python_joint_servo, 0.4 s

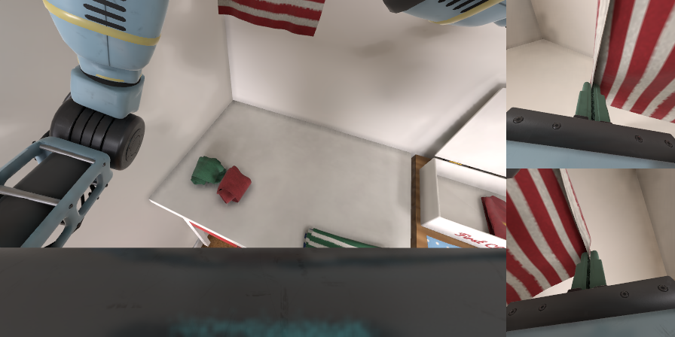R joints 121 22 -69 107 -19 -83 -21, 537 -91 896, 77 -11 63, -62 8 78, 2. L joints 94 0 -26 97 -24 -48 -55, 596 89 909, 78 -7 62, 62 -4 -78, 2. Torso joints 469. Base. Head 0 55. Camera 144 0 736, 57 0 -82, 0 -100 0
right.servo_j([2.110, 0.392, -1.202, 1.862, -0.336, -1.450, -0.361])
right.gripper.move(0.002)
left.servo_j([1.638, 0.003, -0.462, 1.685, -0.411, -0.834, -0.962])
left.gripper.move(0.002)
torso.move(0.469)
base.move(0.000, 0.000, 0.000)
head.move(0.000, 0.959)

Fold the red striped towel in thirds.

right.servo_j([2.220, 0.350, -1.125, 1.713, -0.197, -1.368, -0.440])
right.gripper.move(0.000)
left.servo_j([1.836, -0.029, -0.440, 1.517, -0.311, -0.872, -1.003])
left.gripper.move(0.001)
head.move(0.000, 0.957)
